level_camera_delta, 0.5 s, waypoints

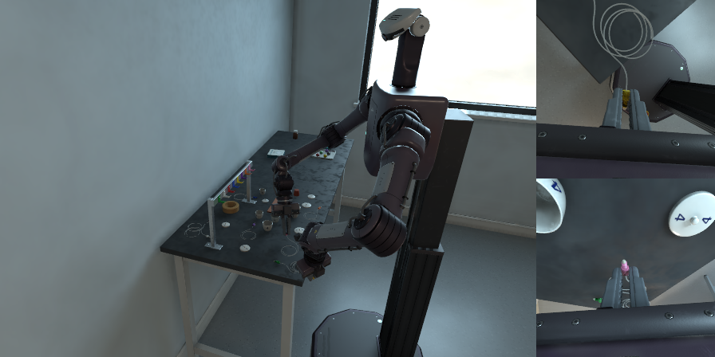R 86 843 1199, 6 90 -43, 98 3 20, 8. L 166 857 951, 5 93 37, 88 -22 42, 8. Base. Camera 885, 0 44 90, 100 -1 0

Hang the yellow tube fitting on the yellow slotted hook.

R500506502500500500492 L500500500500499500492 B500500500
